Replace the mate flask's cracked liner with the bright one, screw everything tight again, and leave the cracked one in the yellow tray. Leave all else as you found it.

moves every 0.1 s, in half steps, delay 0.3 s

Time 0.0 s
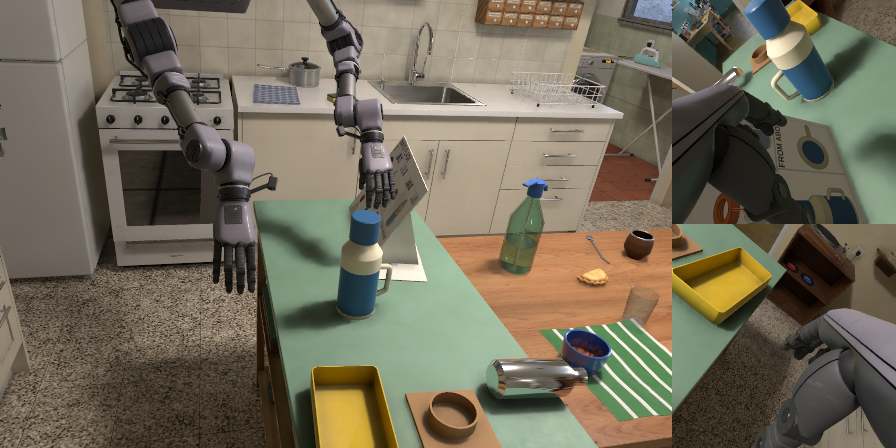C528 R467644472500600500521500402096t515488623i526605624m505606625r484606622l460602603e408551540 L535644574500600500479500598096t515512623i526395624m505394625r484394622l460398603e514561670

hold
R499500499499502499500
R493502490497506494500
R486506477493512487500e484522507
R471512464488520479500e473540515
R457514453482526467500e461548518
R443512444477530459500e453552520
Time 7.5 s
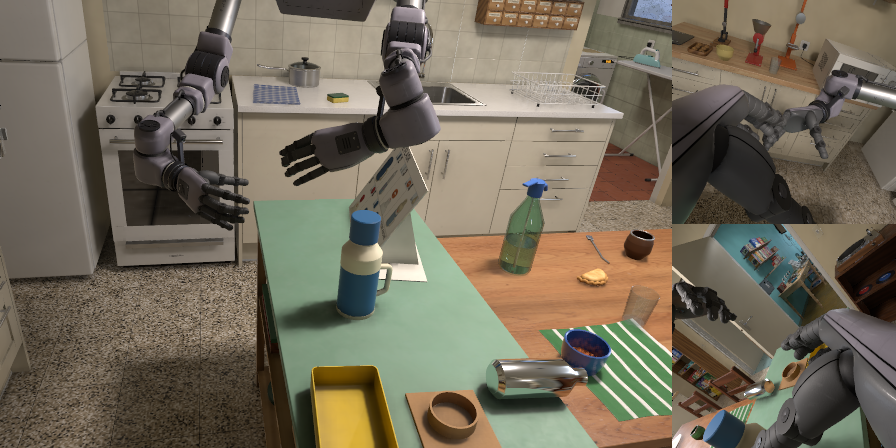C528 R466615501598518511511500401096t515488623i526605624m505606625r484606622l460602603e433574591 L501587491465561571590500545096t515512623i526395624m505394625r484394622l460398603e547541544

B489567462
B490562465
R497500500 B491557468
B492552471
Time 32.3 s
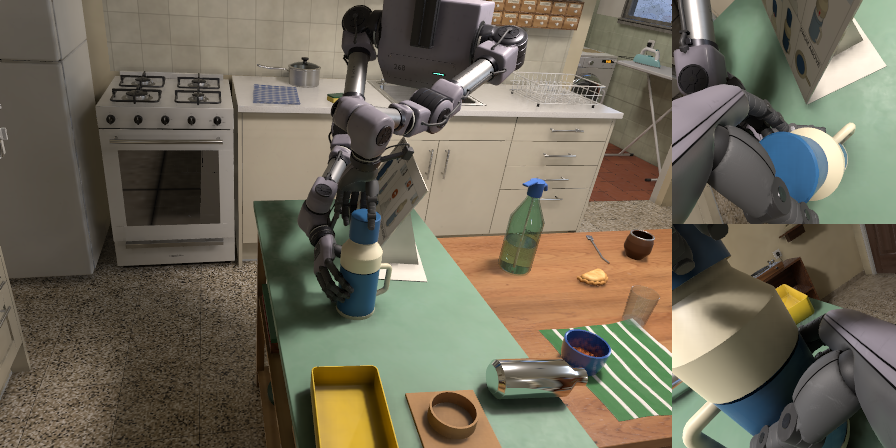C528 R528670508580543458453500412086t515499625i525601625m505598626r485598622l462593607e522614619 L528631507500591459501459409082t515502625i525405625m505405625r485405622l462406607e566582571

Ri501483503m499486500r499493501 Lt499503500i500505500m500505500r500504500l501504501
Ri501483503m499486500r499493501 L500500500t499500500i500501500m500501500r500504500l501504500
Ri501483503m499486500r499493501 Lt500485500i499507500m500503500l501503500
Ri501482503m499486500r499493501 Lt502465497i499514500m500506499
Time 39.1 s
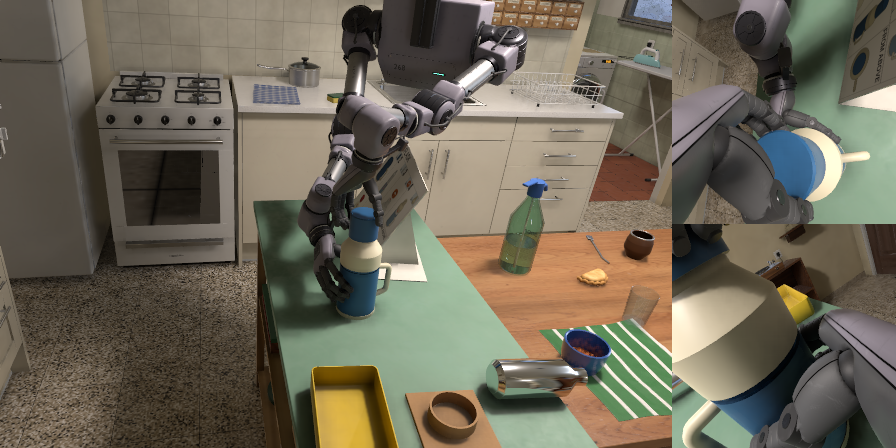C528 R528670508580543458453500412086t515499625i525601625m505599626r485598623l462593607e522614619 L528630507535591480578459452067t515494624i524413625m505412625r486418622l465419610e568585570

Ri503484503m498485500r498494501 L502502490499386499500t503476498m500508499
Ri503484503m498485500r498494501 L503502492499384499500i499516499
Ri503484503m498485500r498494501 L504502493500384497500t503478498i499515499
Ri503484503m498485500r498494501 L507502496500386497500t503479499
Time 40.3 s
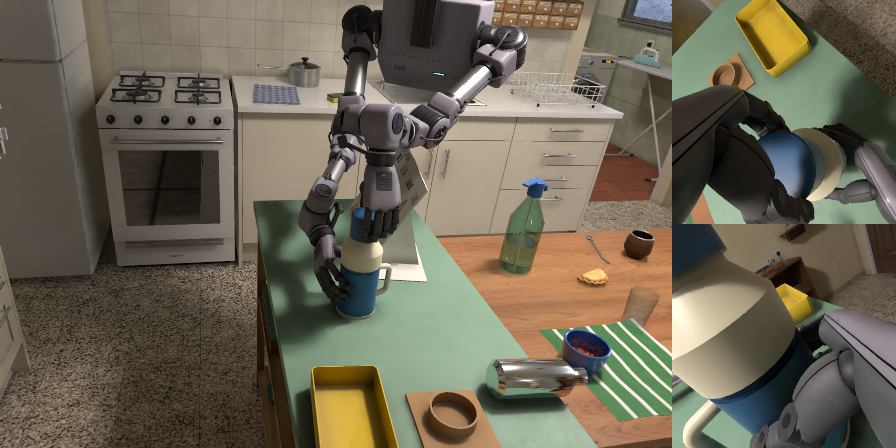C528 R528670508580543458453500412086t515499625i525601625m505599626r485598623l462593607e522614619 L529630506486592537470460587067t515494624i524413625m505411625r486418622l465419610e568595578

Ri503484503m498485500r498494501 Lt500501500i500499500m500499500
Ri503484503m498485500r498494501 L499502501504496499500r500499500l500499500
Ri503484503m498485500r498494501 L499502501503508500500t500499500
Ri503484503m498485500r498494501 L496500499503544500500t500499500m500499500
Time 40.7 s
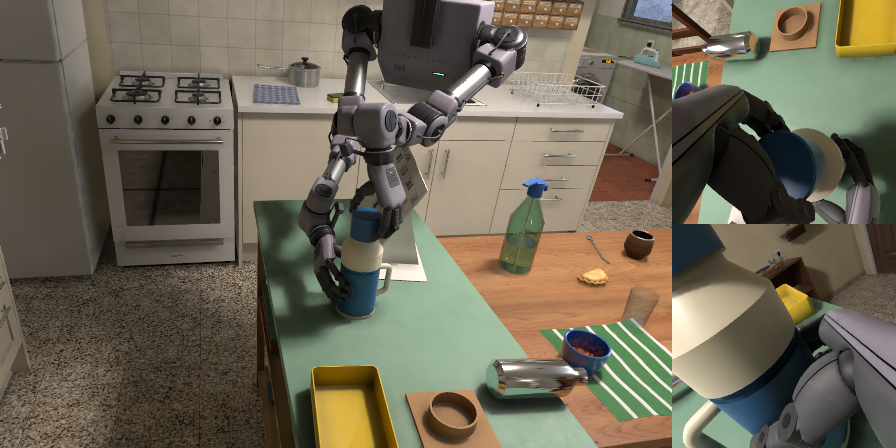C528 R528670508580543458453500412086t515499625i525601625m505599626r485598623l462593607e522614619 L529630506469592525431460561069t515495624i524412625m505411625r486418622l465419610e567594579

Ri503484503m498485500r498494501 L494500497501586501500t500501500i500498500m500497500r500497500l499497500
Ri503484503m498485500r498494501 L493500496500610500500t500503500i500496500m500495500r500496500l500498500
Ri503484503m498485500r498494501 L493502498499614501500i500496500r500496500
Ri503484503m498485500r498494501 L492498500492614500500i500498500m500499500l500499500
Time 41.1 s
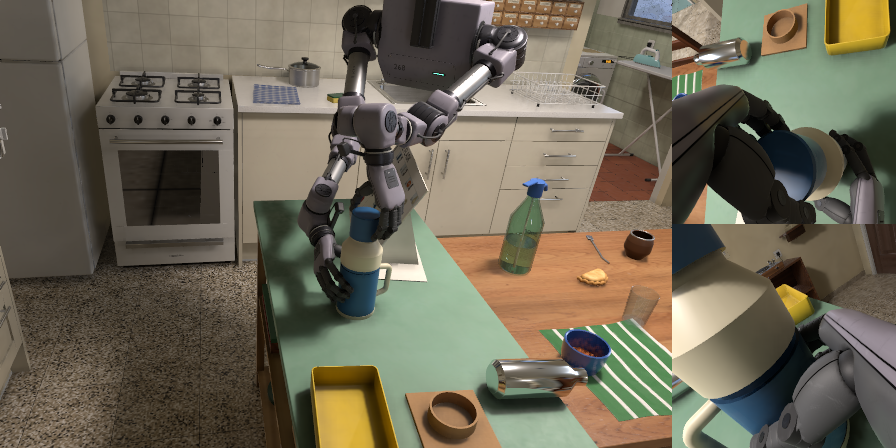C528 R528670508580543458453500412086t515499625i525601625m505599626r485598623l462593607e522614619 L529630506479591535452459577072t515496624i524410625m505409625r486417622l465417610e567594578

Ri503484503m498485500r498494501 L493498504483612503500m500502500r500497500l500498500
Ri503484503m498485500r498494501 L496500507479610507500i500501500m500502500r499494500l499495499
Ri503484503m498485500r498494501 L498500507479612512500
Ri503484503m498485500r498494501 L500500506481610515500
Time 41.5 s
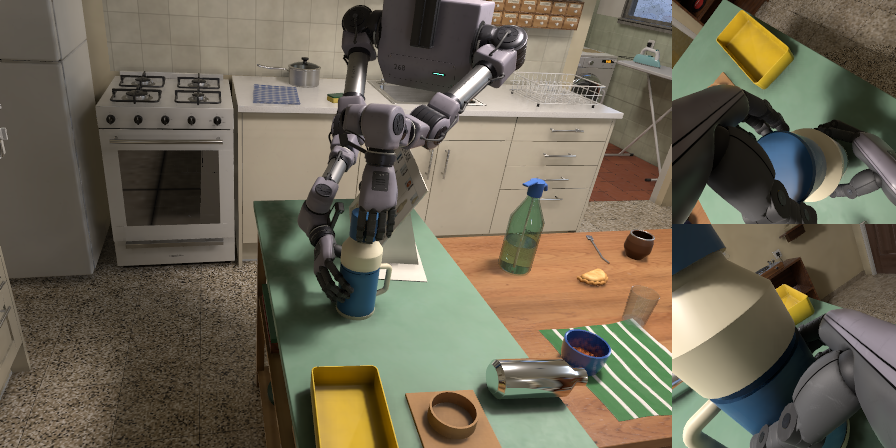C528 R528670508580543458453500412086t515499625i525601625m505599626r485598623l462593607e522614619 L528630506509593534523464591077t515499624i525407625m505406625r486413622l464415610e569597579

Ri503484503m498485500r498494501 L501500504486610520500
Ri503484503m498485500r498494501 L504500504490610521500
Ri503484503m498485500r498494501 L506500503494610523500
Ri503484503m498485500r498494501 L504500501500610525500
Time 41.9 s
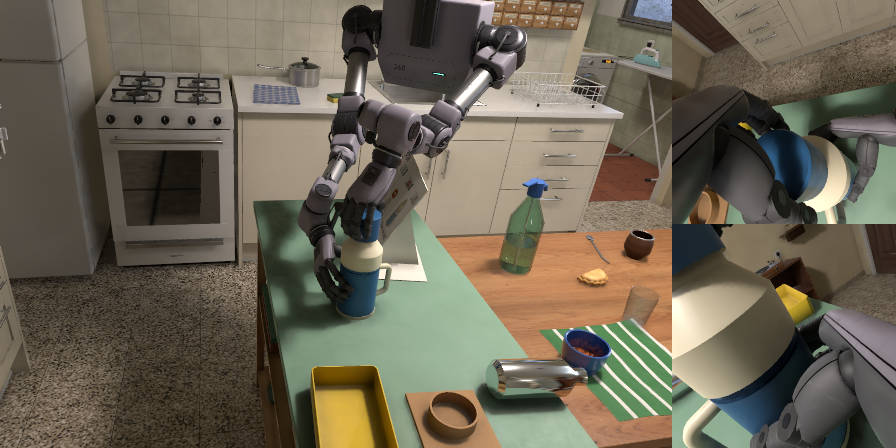C528 R528670508580543458453500412086t515499625i525601625m505599626r485598623l462593607e522614619 L528630507517598510585481549077t515499624i525408625m505408625r485408622l463411609e574603580

Ri503484503m498485500r498494501 L506500500504604524500t500496500i500503500m500502500r500501500l501504501
Ri503484503m498485500r498494501 L504498499504568516500t500493500i499506500m500505500r500504500l501507501
Ri503484503m498485500r498494501 Li499509500m500508500r501508500
Ri503484503m498485500r498494501 Lt500494500i499506500m500510500r501510500l501504500
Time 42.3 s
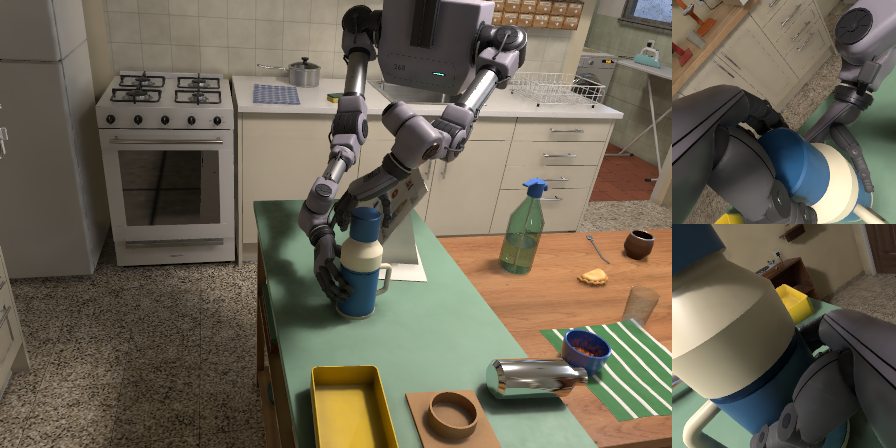C528 R528670508580543458453500412086t515499625i525601625m505599626r485598623l462593607e522614619 L529630507503600499597497475076t515499624i525408625m505408625r485408622l463412609e581599569

Ri503484503m498485500r498494501 Lt500494500i499506500m500505500r500504500
Ri503484503m498485500r498494501 Lt500498500i500501500m500499500r500504500l500502500
Ri503484503m498485500r498494501 Lt500484500i499508500m500503500r500504500l500502500
Ri503484503m498485500r498494501 Lt501469496i499515499m500508499
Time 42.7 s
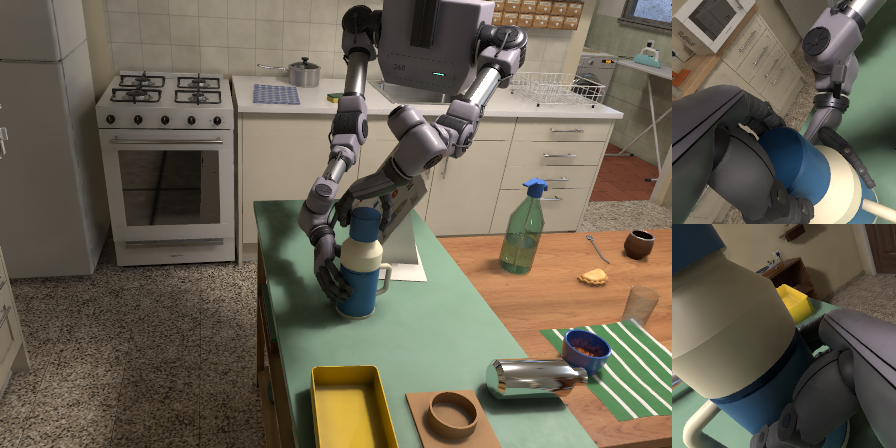C528 R528670508580543458453500412086t515499625i525601625m505599626r485598623l462593607e522614619 L529630507500600500593500464061t515493624i524416625m505416625r486417622l465419610e582597567

Ri503484503m498485500r498494501 Lt503459491i498522497m500512498
Ri503484503m498485500r498494501 L500500500500494500500
Ri503484503m498485500r498494501 L500498500500466500500i498523496m500514497r500503500l500502500
Ri503484503m498485500r498494501 L499498501500436500500t505465492i498522496
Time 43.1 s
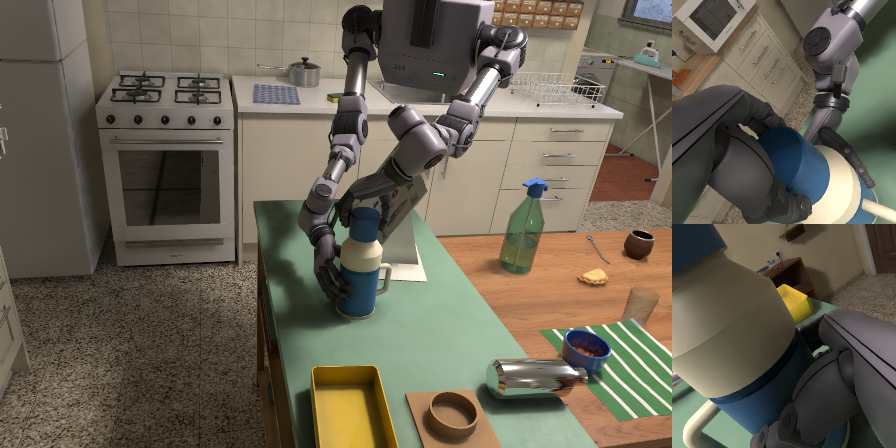C528 R528670508580543458453500412086t515499625i525601625m505599626r485598623l462593607e522614619 L529630507500600500593500464058t514489624i524417625m505415626r486421622l465421610e582597567

Ri503484503m498485500r498494501 L500498503501434501500t504470494i499518498m500512498
Ri503484503m498485500r498494501 L500494500501448501500t504475496i499515499m500509499
Ri503484503m498485500r498494501 L499494499500472500500t503480497i499512499m500508499
Ri503484503m498485500r498494501 L500498500t503484498i499511499m500507499
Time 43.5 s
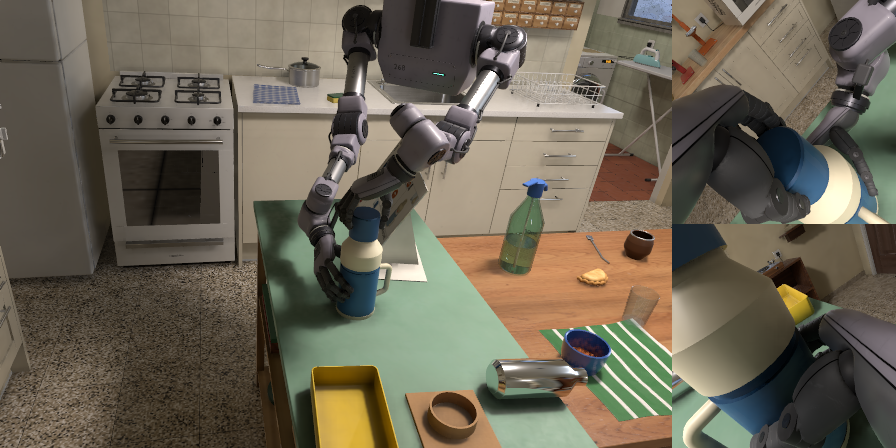C528 R528670508580543458453500412086t515499625i525601625m505599626r485598623l462593607e522614619 L529630507500600500600500498058t514489625i524417625m505415625r487423622l466422610e582605574

Ri503484503m498485500r498494501 Lt502485499m500508499
Ri503484503m498485500r498494501 Lt502483498i499512499
Ri503484503m498485500r498494500 Lt502477497i499514499m500509499
Ri503484503m498485500r498494500 Lt502473496i499515498m500509498
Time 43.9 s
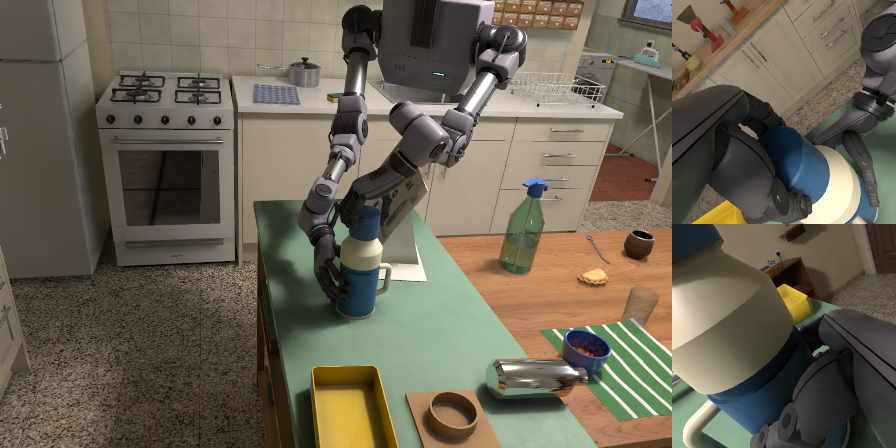C528 R528670508580543458453500412086t515499625i525601625m505599626r485598623l462593607e522614619 L529629507500600500599500511059t515490624i524416625m505415626r487423622l466422610e582607576

Ri503484503m498485500r498494501 L501498499t502472495i499516498
Ri503484503m498485500r498493501
Ri503484503m498485500r498493501 Lt503473495
Ri504484503m497485500r498494501 Lt503474496
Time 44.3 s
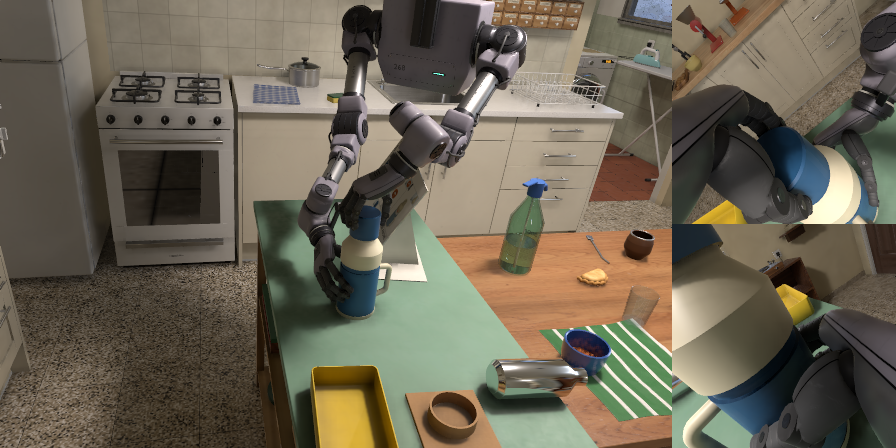C528 R528670508580543458453500412086t515499625i525601625m505599626r485598622l462593607e522614619 L529629507500600500599500510058t515490624i524417625m505416625r487423622l466422610e582607576

Ri504484503m497485500r498494501
Ri504484503m497485500r498494501 Lt503477497i499515499
Rt501522501i502492502m499492501r499497500 L500478500t503478497i499514499m500508499
Rt500499500i500499500m500499500r500499500 L500442500t503479497i499513499
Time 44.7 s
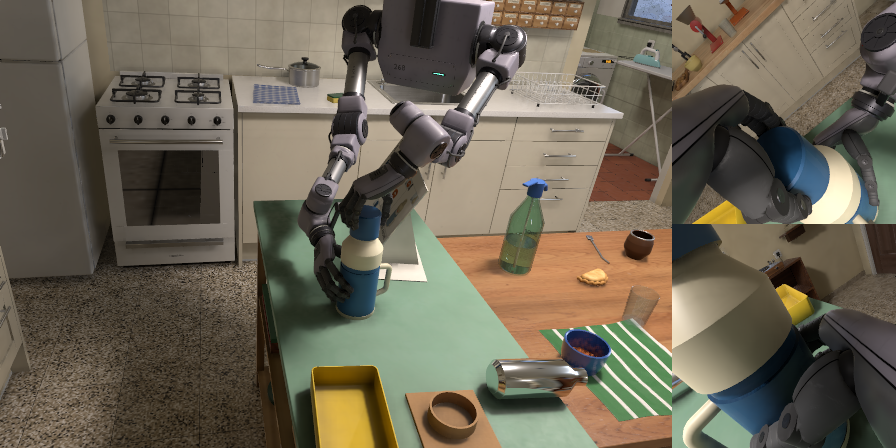C528 R528670508580543458453500412086t515499625i525601625m505599626r485598623l462593607e522614619 L529629507500600500599500510058t515489624i524417625m505416625r487423622l466422610e582607576

Ri500501500m500501500r500501500 L499412499
Rl500501500 L500404500t502478497i499514499
Rt500501500i500501500m500501500r500502500l500502499 L504414499500498500500t501477497m500509499
Rt500501500m500502500 L510428496500494500500i499515499
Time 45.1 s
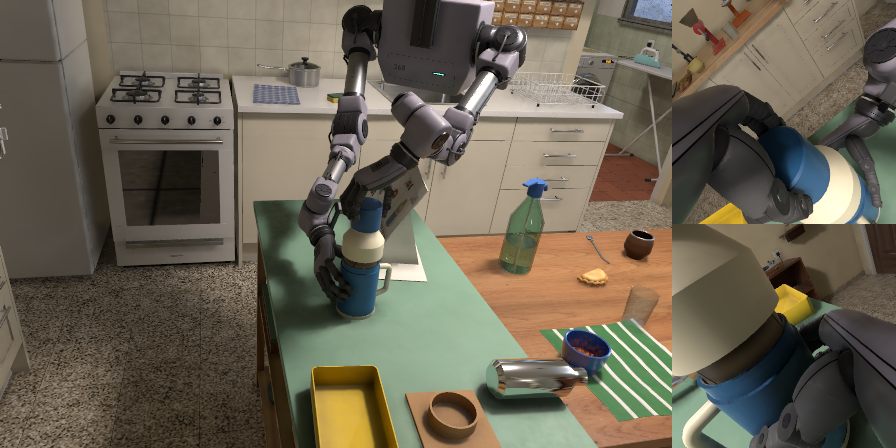C528 R528670508580543458453500412090t515496624i526602625m505599626r485598622l462593607e522614619 L529619507500600500599500510058t516490624i524417625m505416625r487423622l466422610e580603574

R487496507t500497500i500503499m500505500r500505500l499504498 L523446486500490500500t501476496i499515498
R464488518t500491499m500505500r500505500l499507497 L539470474501488499500
R446482527t501491498r500505500 L554500459501486499500
R439478531t500495499i500500501r500502499l499506497 L567528446500486500500
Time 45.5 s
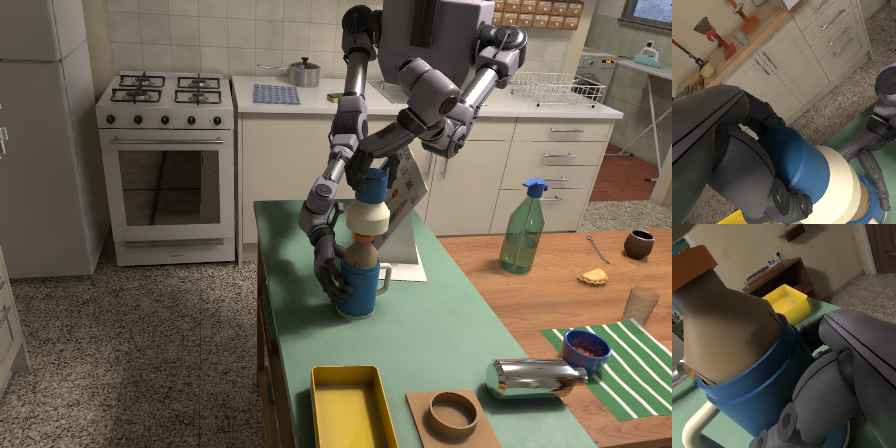C528 R527669508580542458453500412093t515495624i526604625m505602626r484601622l462593607e522614620 L531604506500600499599500514058t515489624i524417626m505416626r487423622l466422610e579598570

R436472534496496507500t500499500r500501499l499504498 L575554436500486500500t503477497
R429466538491492520500m500501499 L573574435500488500500
R417456547487490532500r500501500 L566590439500488500500
R407448553484488544500 L562604443499488501500t502478498i499514499
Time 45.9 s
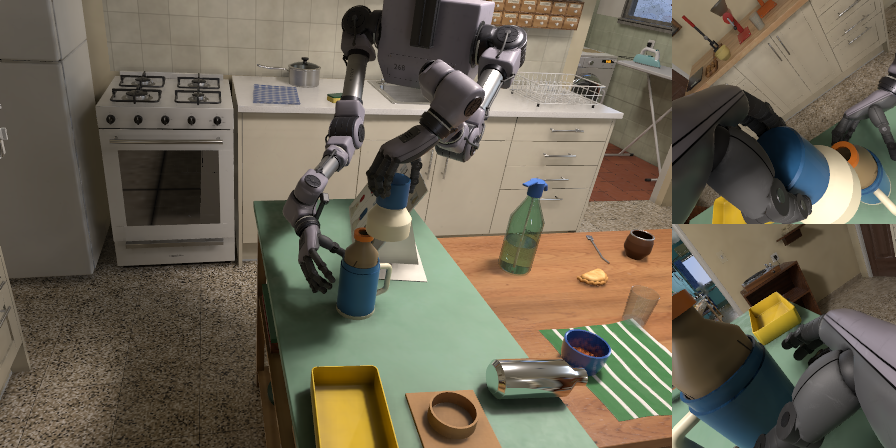C528 R515665514579544458454499411096t515487623i526606624m505605626r484605622l460602603e519620627 L544608495500600500597500524058t515489624i524417625m505416626r487423622l466422610e590600564

R403444558482486548500 L552614450499488501500
R403440558481484546500 L540618458499490501500
R401438559482484545500 L528620465499492499500t502475496i499515498
R406438558484486544500 L519616473499492499500t502473495i499516498m500509498
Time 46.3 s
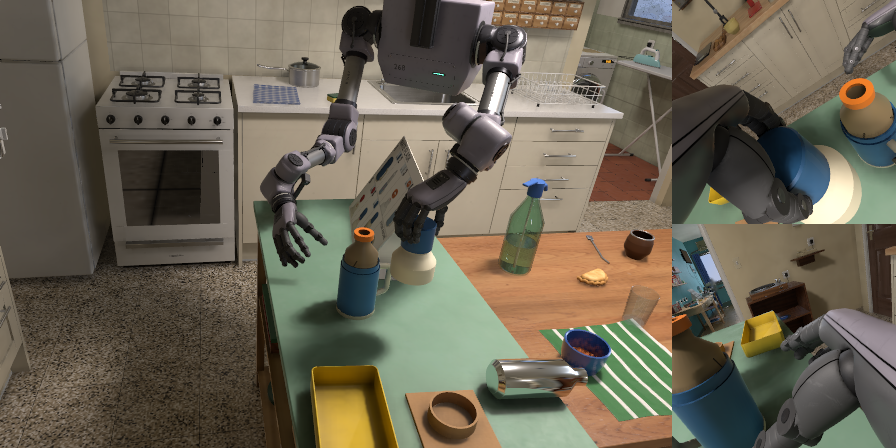C528 R496656525568560458464477409096t515487623i526604625m505606625r484607622l460603603e512625636 L557629483500600501595500532058t516490625i524417625m505416626r487423622l466422610e602604562

R404436559482486545500 L513608482
R404436562482486545500 L506592492497496500500
R404436562482484545500 L500570497t503475496
R407438562482484545500 L497548500
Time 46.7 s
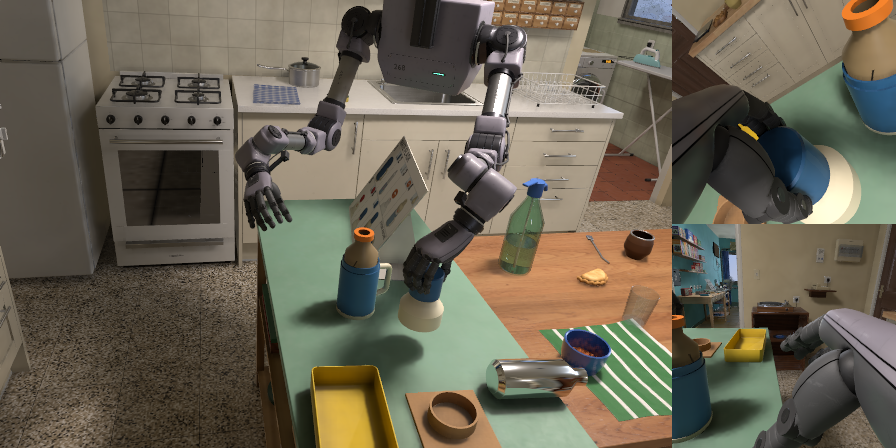C528 R476643537550574456484457411096t515487623i526604625m505606625r484607622l460603603e499626646 L562652477500600501593499537058t515489624i524417625m505416625r487423622l466422610e605604561

R408438563481486546500 L499530499t503477497i499514499
R408440566481486549500 Lm500508499
R430456554487488538500 Lt502478497
R463476528493494521500
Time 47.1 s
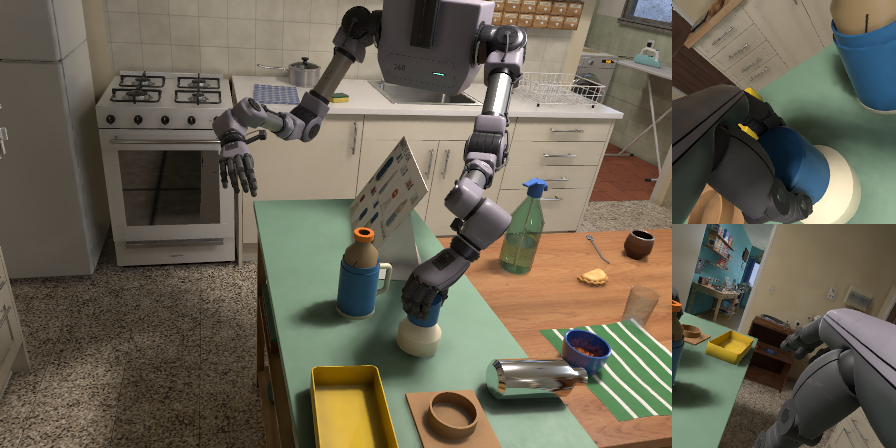C528 R455630550528581449510445417096t515487623i526604625m505606625r484607622l460603603e482622659 L562663477500600500593500538058t516490624i524417625m505416625r487423622l466422610e604603561

R491494506
hold
hold
Lt501477497
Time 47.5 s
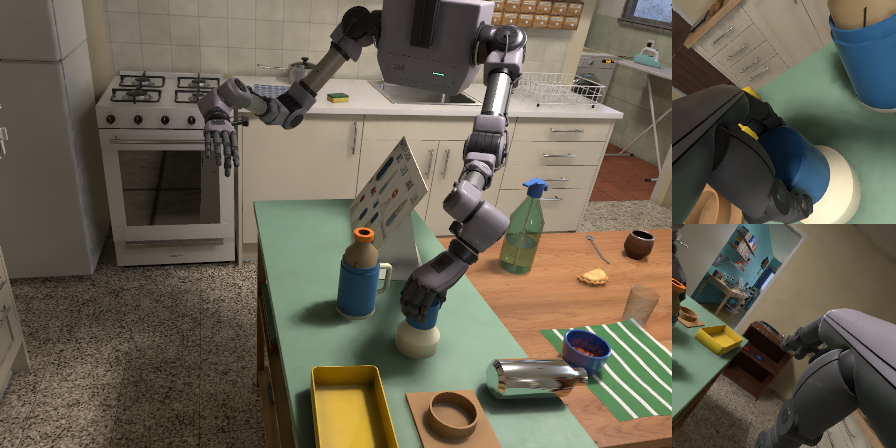C528 R446624556516582445524443422096t515487623i526604625m505606625r484607622l460603603e473618667 L562664477500600500593500538058t516490624i524417626m505416626r487423622l466422610e604604561

L499500501
hold
hold
hold
